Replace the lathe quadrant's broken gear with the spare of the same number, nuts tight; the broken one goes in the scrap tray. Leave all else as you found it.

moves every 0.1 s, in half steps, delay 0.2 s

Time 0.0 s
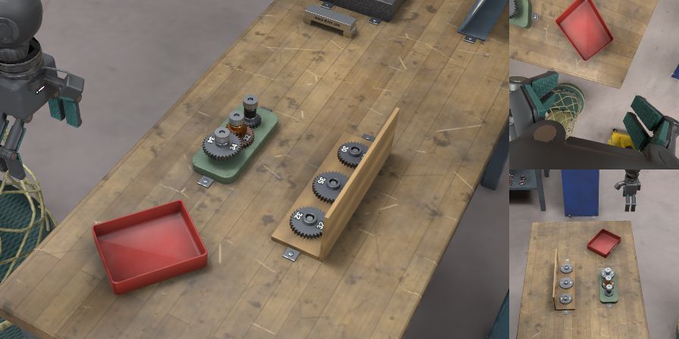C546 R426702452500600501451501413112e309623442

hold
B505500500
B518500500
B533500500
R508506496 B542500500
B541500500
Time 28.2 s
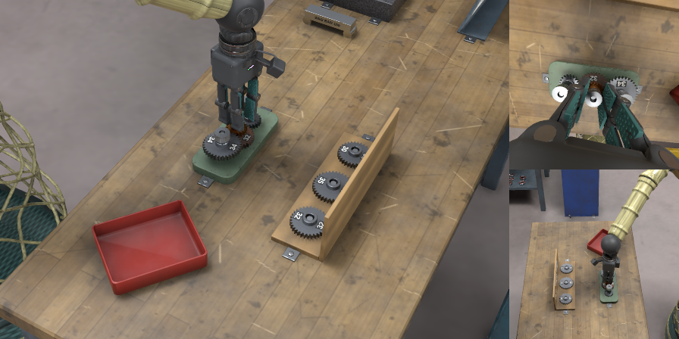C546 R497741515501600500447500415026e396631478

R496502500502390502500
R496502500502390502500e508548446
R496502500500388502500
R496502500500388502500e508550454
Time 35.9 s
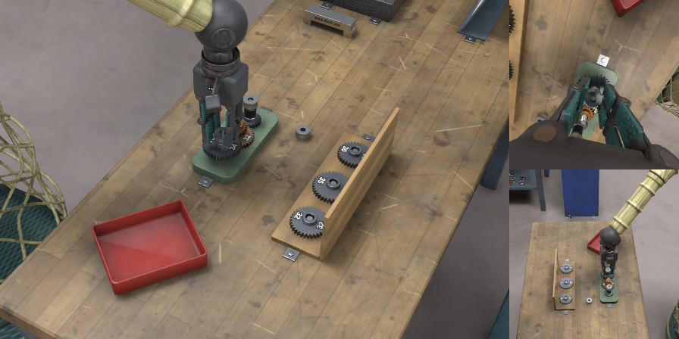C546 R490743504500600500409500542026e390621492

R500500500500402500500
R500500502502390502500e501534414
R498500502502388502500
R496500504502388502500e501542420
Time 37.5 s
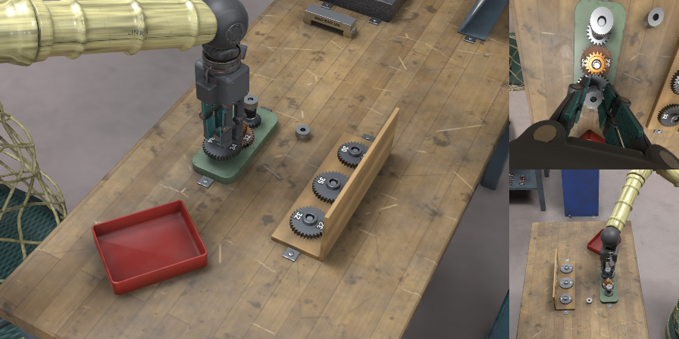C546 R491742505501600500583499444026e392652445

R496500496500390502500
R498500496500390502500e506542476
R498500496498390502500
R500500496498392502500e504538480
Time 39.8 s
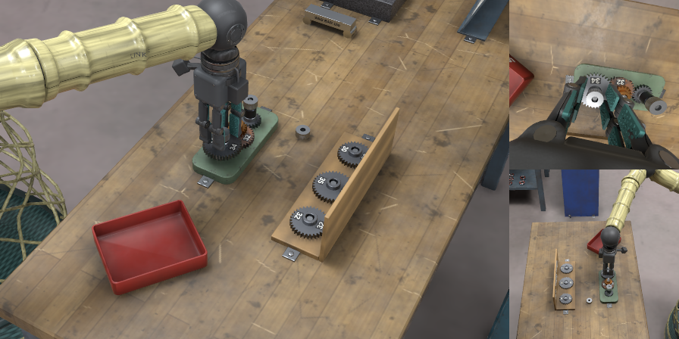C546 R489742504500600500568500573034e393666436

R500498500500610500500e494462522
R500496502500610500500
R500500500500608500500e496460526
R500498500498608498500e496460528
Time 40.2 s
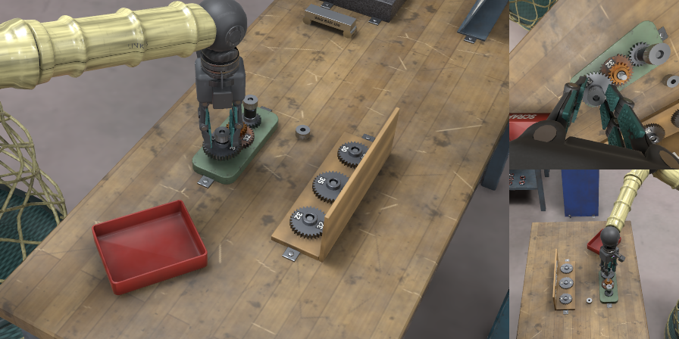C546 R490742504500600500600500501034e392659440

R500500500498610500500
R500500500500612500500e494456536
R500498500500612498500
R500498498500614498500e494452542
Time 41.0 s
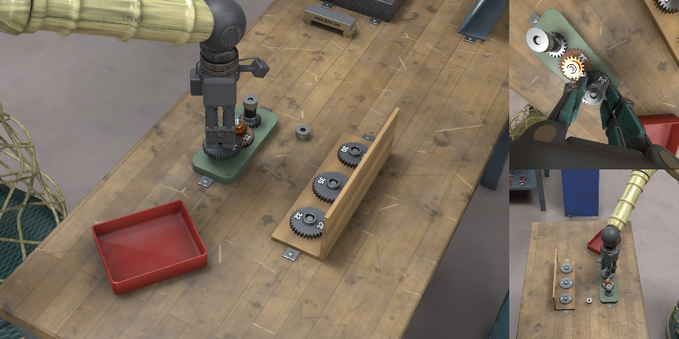C546 R489742504500600500493500400034e390639456

R500498500498620500500e498454570
R500498500498620500500
R500498500500620498500e497458580
R500498500500620498500
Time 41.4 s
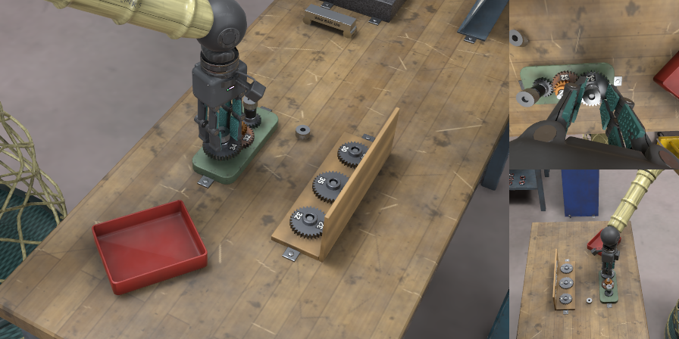C546 R489742504500600500418500442034e389630469

R500498498500618498500e499470586
R500498500498584500500
R500500500498536500500
hold
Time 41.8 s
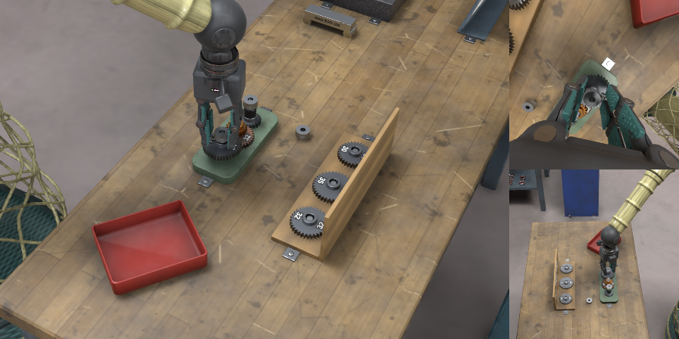C546 R490742504500600500404500527034e389622487

hold
R498500500500498500485
hold
hold
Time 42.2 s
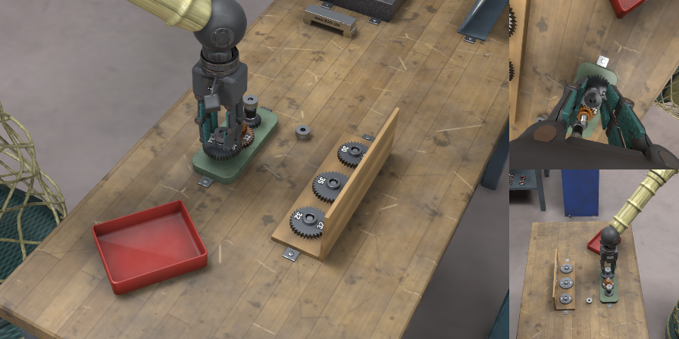C546 R490742504500600500409500542034e389621492

hold
hold
R498500502500468500500
R498500502500424502490e500520434
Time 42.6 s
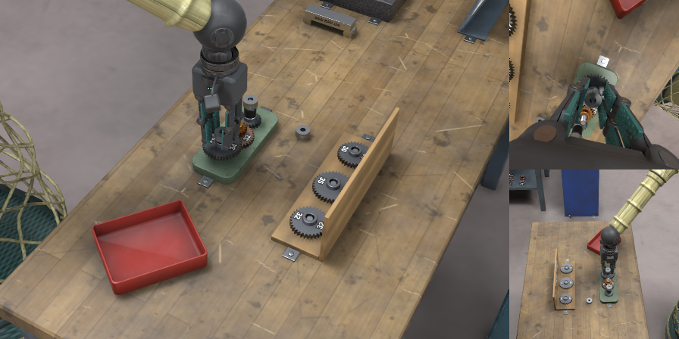C546 R490742504500600500409500542027e389620492

R498500502502396502500
R496500504502388502500
R494500504502388502500e501540418
R492500504502388504500
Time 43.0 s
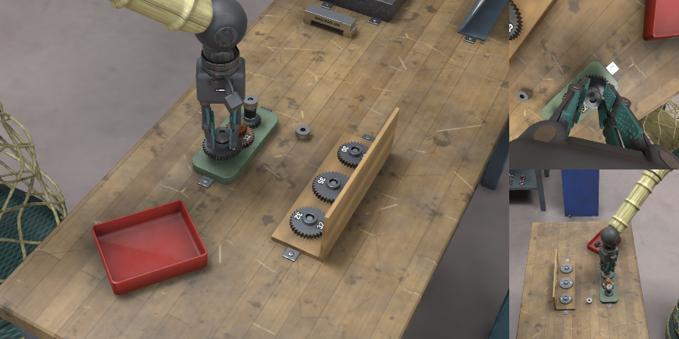C546 R490742504501600499401501487026e389624481

R492500504502388504500e503548422
R490500504500388504500e504548428
R490500502500388504500e504550434
R488500500500388504500e504550438
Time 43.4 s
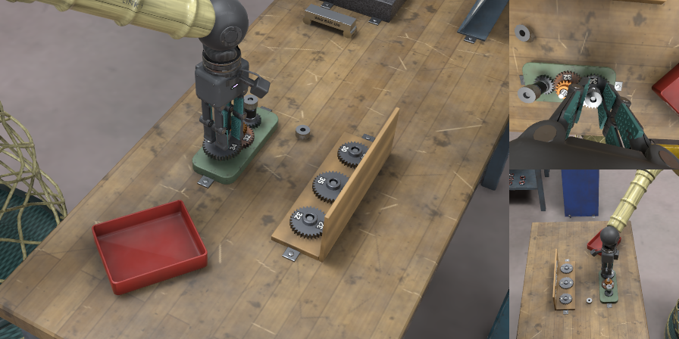C546 R491742504501600500441500419026e389632466

R488500500500388504500e504550442
R488502498500388504500e504550448
R488502498500388504500e504550454
R488502496500388504500e504548458
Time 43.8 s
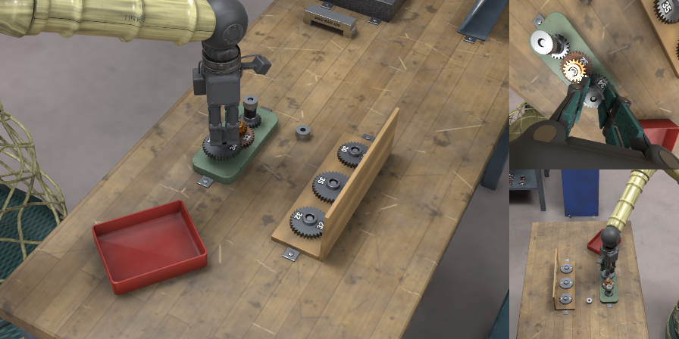C546 R491742504502600500519500402026e390642453

R490502496498388504500e506548462
R490502496498388504500e506548464
R492502496498388504500e508544470
R494502496498388502500e506542472
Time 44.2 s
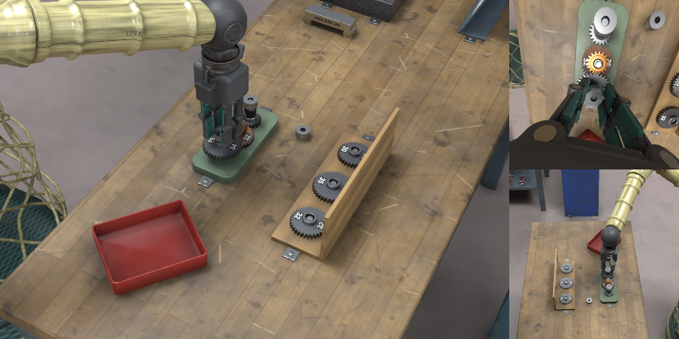C546 R490742505501600500585499447026e391652445

R494502498500388502490
R494500498500388502490e504542476
R494500500500390502490
R494500500498392502500e506538482
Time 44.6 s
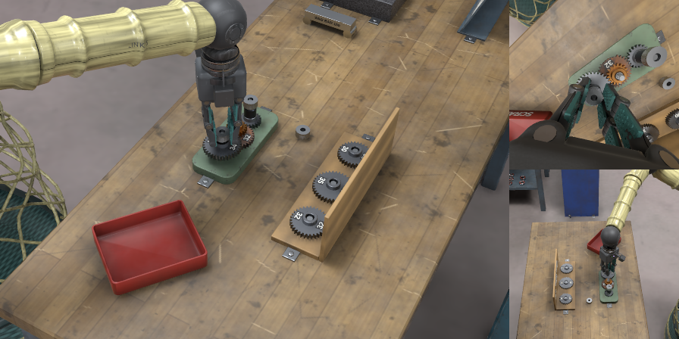C546 R490742504501600500597499525025e392660439

R494500500498394502500
R494500500500394504500e506538484
R494500500500416504500
R496500500500458502500
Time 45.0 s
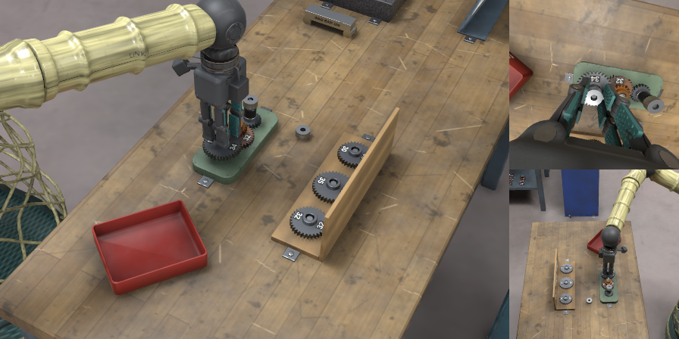C546 R490742504501600500550499586025e393668435

R496502500500488502500
hold
hold
R500500500500500500500
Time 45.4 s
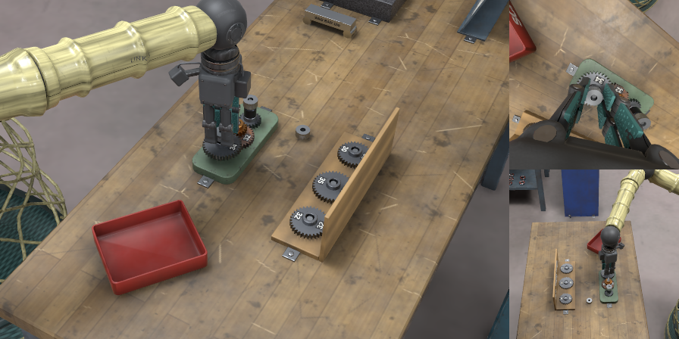C546 R490742504501600500524499597025e394671433

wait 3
R498500500500500500510
R496500500500506502509
R496502500500542502500
R498500502500582500500e496476510
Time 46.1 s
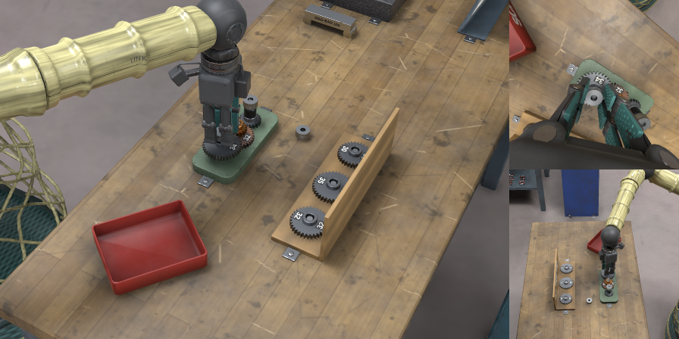C546 R490742504501600500525500597032e394671433

R498498502500602500500
R500498500500606500500e496466516
R500500500500608500500
R500500500500610500500e496464520
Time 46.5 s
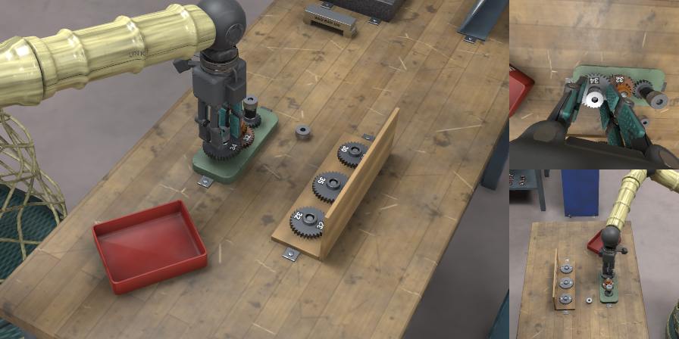C546 R489742504500600500575500566034e393667435

R500498500500610500500
R500498500500608500500e496462524
R500500500498608500500
R500500500498610500500e496460530
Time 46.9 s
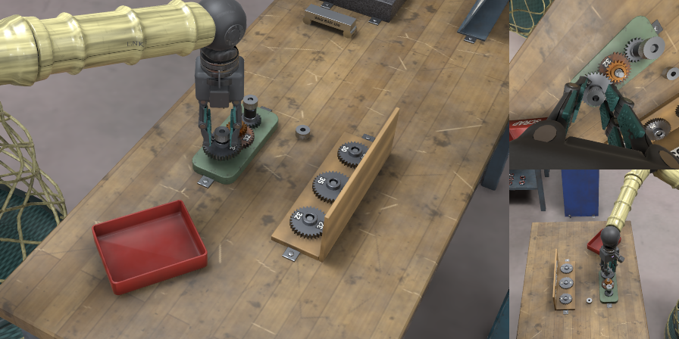C546 R489742504500600500600500491034e392658440

R500498500500610500500
R498500498500610500500e494458534
R500498500500612500500
R500498500500614500500e494454542
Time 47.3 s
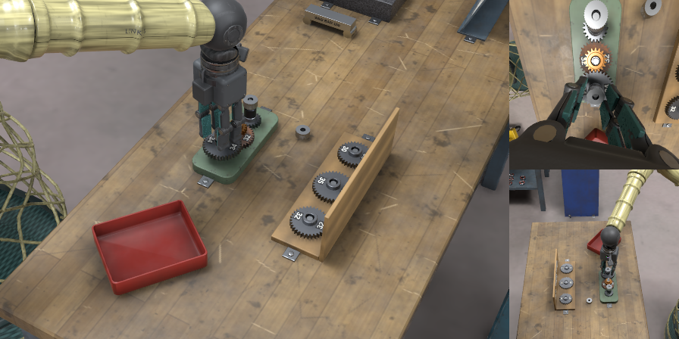C546 R490742504500600500562500422034e391650446

R500498500500614500500
R500500498500616500500e496452552
R500498500498618498500e496452558
R500498500498620498500
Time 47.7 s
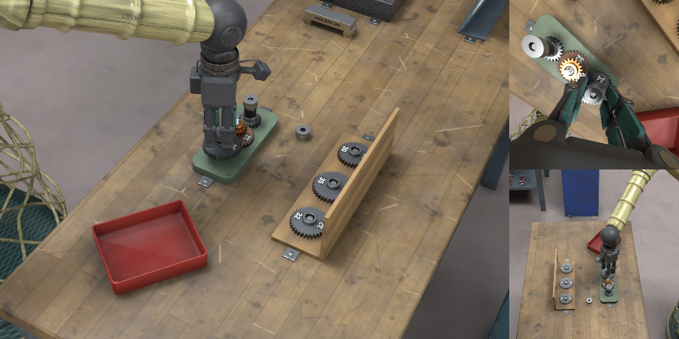C546 R489742504500600501483501402034e390640456

R498498500500620500500e496454572
R500498500500620500500
R500498498500620500500e499460580
R500498498498620500500e499464580
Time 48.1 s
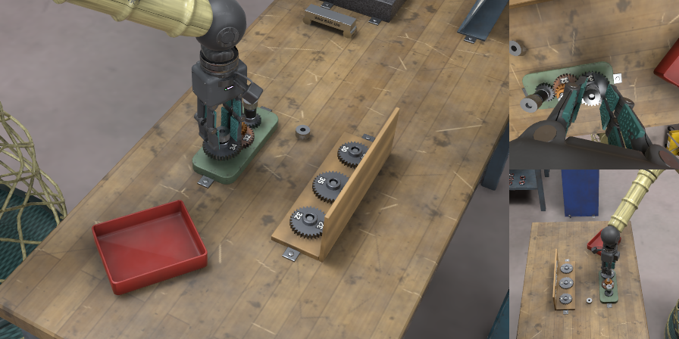C546 R489742504500600501413500452034e389629469

R500498500498618500500
R500500500498584498500
R500500500500536498500
R498500498
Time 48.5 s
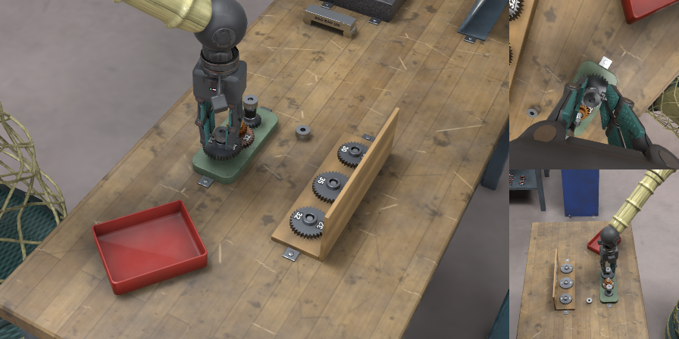C546 R490742504500600500406500535034e389622487

hold
R500500502500500500485
hold
hold
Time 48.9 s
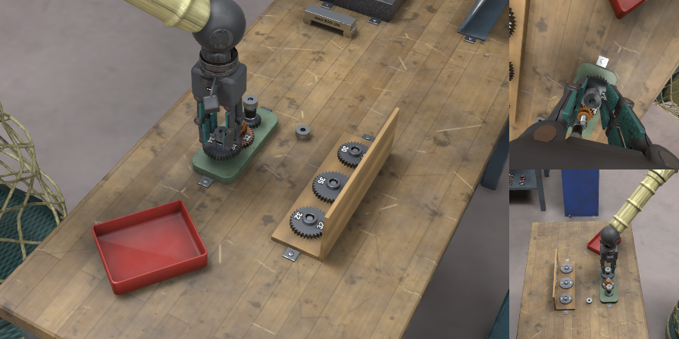C546 R489742504500600501409500542034e389620491

hold
R498500500500498502500
R498500502500466502500e500510470
R498500502500422502490
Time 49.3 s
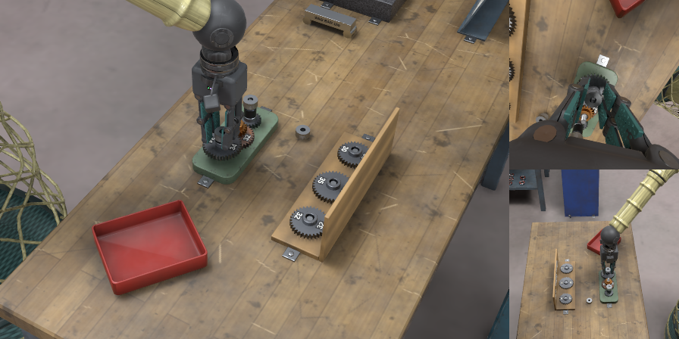C546 R490742504500600500409500542026e389620491

R496500502500396502500e499528418
R496500504502390502500
R494500504502388502500e501540414
R492500504502388502500
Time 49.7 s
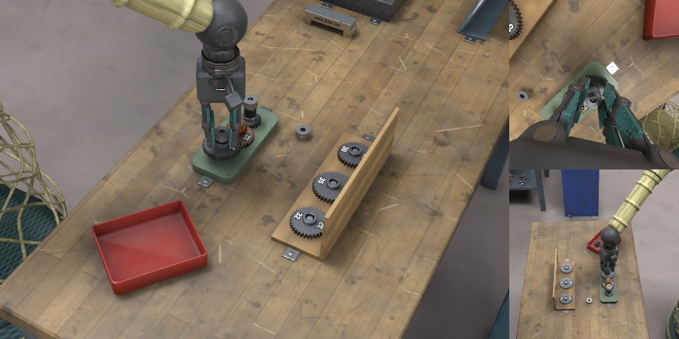C546 R490742504501600499401500487026e389624482

R490500504502388504500e503546424
R490500504500388504500e504550428
R488502502500386504500e504550434
R488502502500386504500e504550440
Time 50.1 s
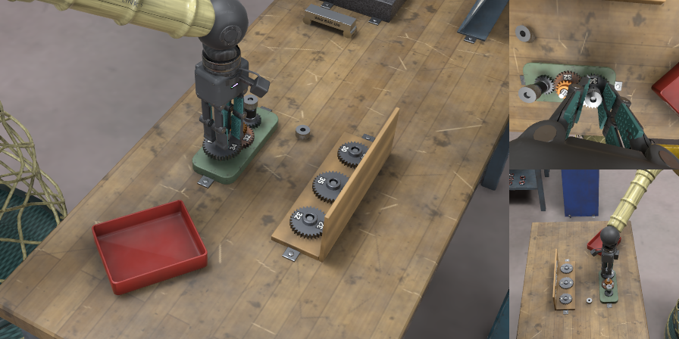C546 R491742504501600500441500419026e389632466

R488502500500388504500e504550444
R488502500500388504500e506550448
R488502498500388504500e506550454
R488502498498388504500e506550458
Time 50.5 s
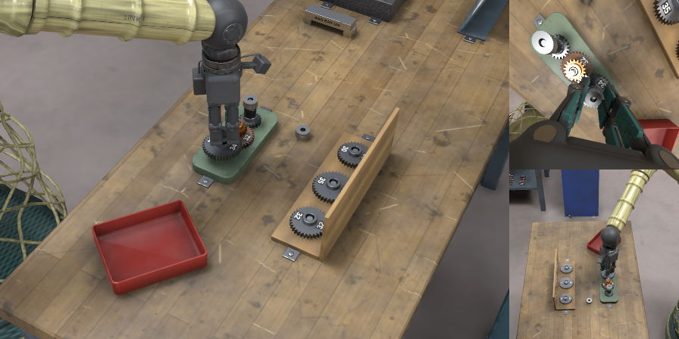C546 R491742504502600500519500402026e390642453

R490502498498388504500e506550462
R490502496498388504500e506546466
R492502496498388504500e506544470
R492502496498390504500e506544470
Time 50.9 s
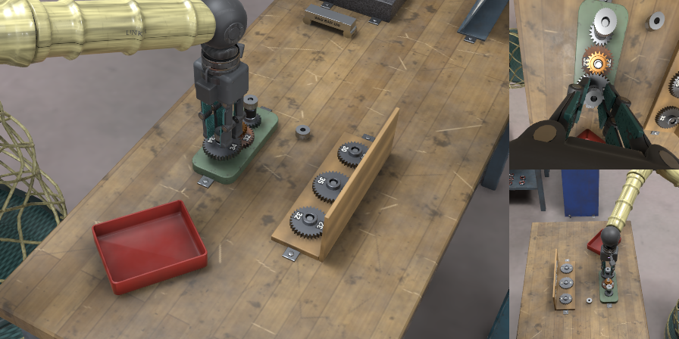C546 R490742505501600500585499447026e391652444

R492502496500390502500e506544474
R494502496500388502500e504542476
R494502496498390502500
R496502496498392502500e506538482
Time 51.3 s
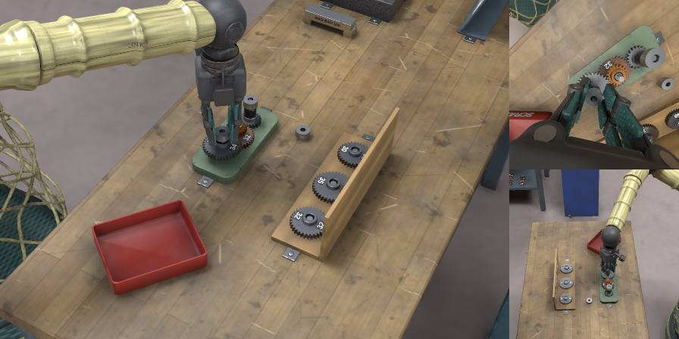C546 R490741504501600501597499525026e392661439

R496502498498394502500
R496502498500394502500e506538484
R498502498500416502500
R498502498498458502500
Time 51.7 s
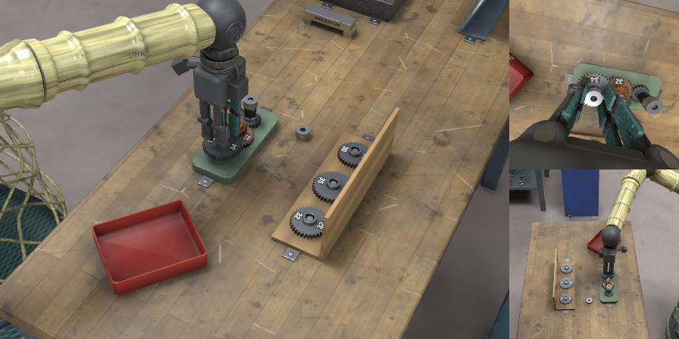C546 R490741504501600500550499586026e393668435

R498502500498488502500
hold
hold
R500500500500500500500
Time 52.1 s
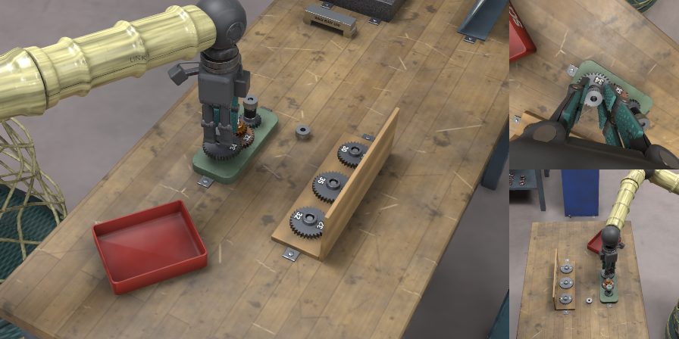C546 R490741504500600500524500597026e394671433

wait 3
R500500500500500500510
R498502500498506500508
R498500500498542500500
R500498502500582500500e498476512
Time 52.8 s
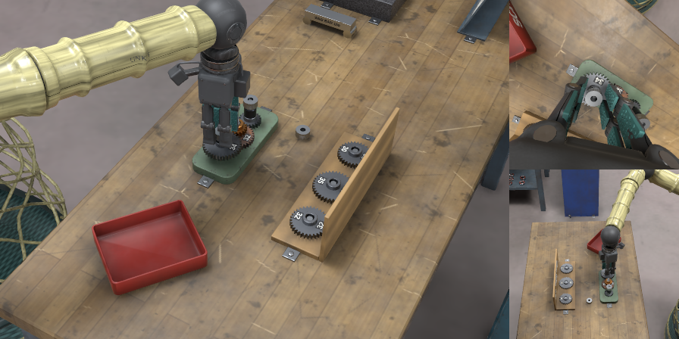C546 R490742504500600500525500597037e394671433

R500498502500602500500
R500500500500606500500e496468516
R500500500500608500500
R500500500500610500500e496464520
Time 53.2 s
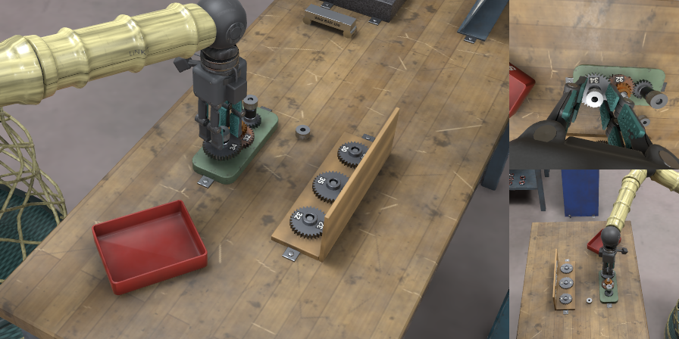C546 R489742504500600500575500566034e393667436

R500498500500610500500
R500498500500608500500e494462522
R500500500500608498500
R500500500498610498500e494458528
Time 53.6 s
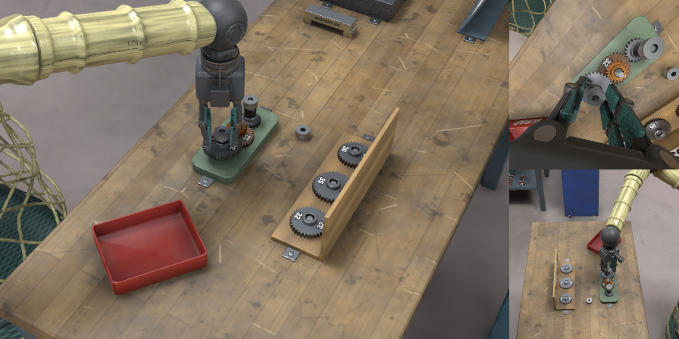C546 R490742504500600500600501491034e392658440

R498498500498610500500
R498498500500610500500e496458536
R500498500500612500500
R500500500500614500500e494454544
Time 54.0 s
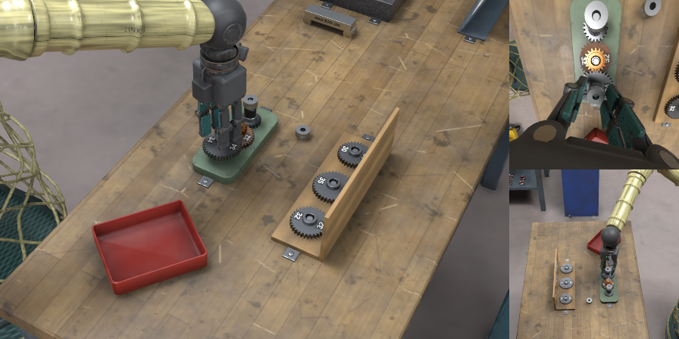C546 R489742504500600500562500422034e391649446

R500500500500614500500
R500500500500616498500e496454552
R500498500498618498500
R500498500500620500500e496452566
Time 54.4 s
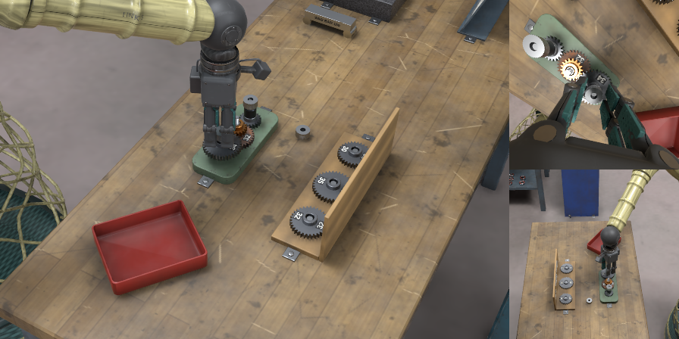C546 R489742504500600500483500402034e390639456

R500496500500620500500e498456568
R500498498500620500500
R500500498498620498500e497460580
R500498500498620498500
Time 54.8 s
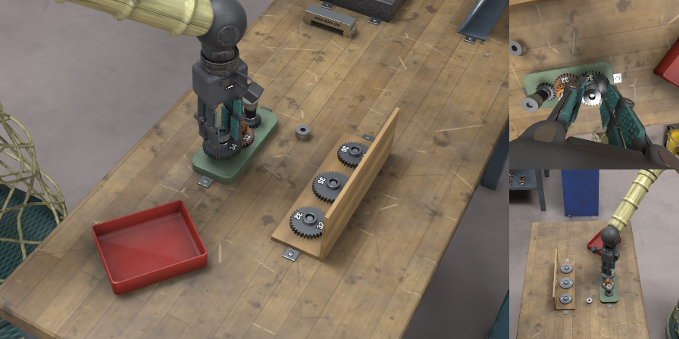C546 R489742504500600500413500452034e389629470

R500498500500618500500
R500498500500584500500e502480562
R500500500500536500500
hold
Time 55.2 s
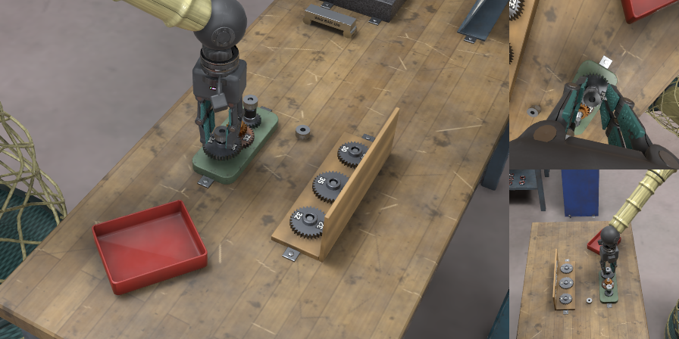C546 R490742504500600500406500535034e389621488

hold
R500498502498498500466
hold
R500500500500500500500
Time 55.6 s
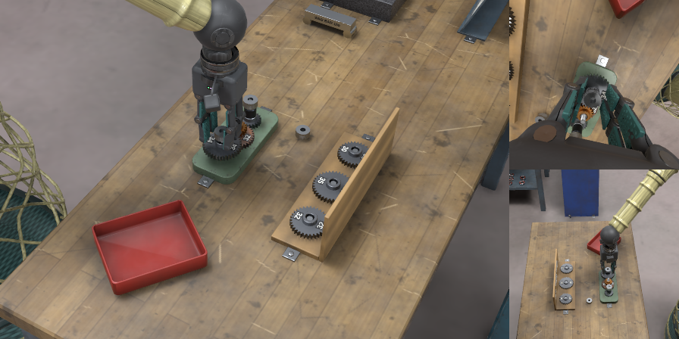C546 R489742504500600500409500542034e389621491

hold
R498500500500498500500
R498500502500468500500
R498502502500424502500e498518440
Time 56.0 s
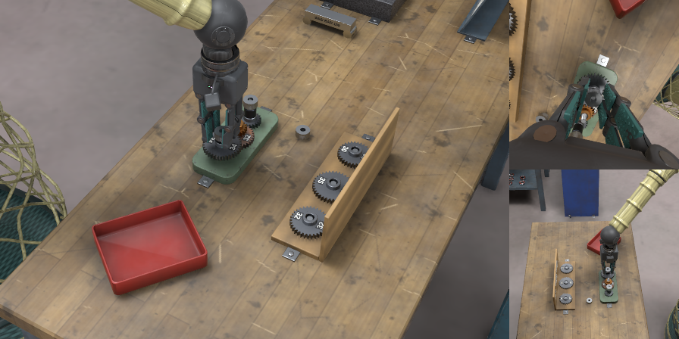C546 R490742504500600500409500542026e389621491

R496502502500396502500
R496502502502388502500e499534414
R494502504502388502500
R492502504502388504500e503544418
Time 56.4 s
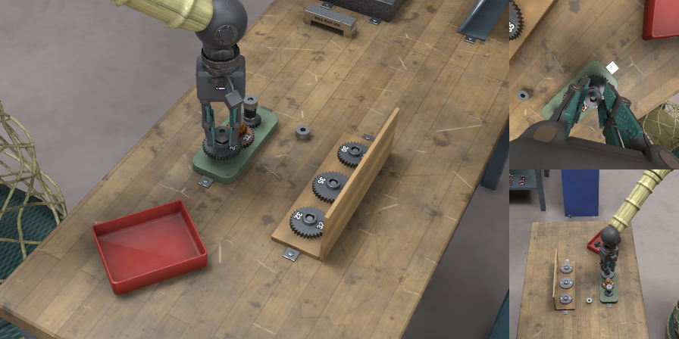C546 R490741504501600499401500487026e389623482

R492502504502388504500e505548420
R490502504502388504500e504550426
R490502504500388504500e506552434
R488502504500388504500e506552440
